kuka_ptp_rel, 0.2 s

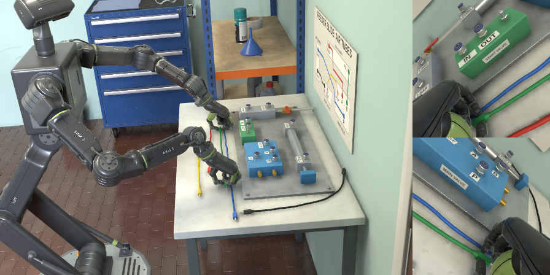R joints 47 35 -48 80 36 -68 33, 597 -241 821, -8 -1 -100, 100 -1 -8, 1, tips 18 37 105, 18 62 106, 6 44 67, -10 42 59, -21 40 54. L joints 72 34 -91 79 49 -57 57, 600 177 821, -8 2 -100, -100 1 8, 1, tips 17 -37 105, 18 -63 106, 6 -44 67, -10 -41 60, -22 -41 54. Torso joints 426. Base. Camera 563 -1787 1802, -1 89 -46, 100 -3 -8

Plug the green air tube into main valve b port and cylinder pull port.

R: PTP_REL {A1 1.36, A2 -1.16, A3 -2.39, A4 0.30, A5 -4.25, A6 -3.19, A7 0.64}
R: GRIP(0.0)
L: PTP_REL {A1 1.50, A2 -2.35, A3 -2.24, A4 -0.36, A5 -2.55, A6 -4.35, A7 0.77}
L: GRIP(0.4)
